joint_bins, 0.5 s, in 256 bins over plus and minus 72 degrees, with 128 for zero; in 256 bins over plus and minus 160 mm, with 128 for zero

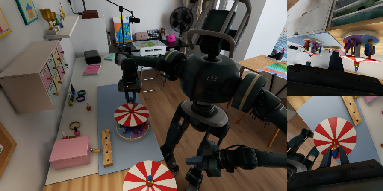R joints 93 61 -75 123 -79 104 -157, 365 -242 224, 0 0 -100, 64 -77 0, 24. L joints 20 70 -30 129 -87 44 -29, 397 157 138, 34 -75 -57, 91 40 1, 0. Torso joints 413. Base. Camera 795 296 744, -57 -58 -58, -71 70 -1

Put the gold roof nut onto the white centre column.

126 129 127 129 126 126 128 0 128 128 128 128 128 128 128 0 128 128 128 128
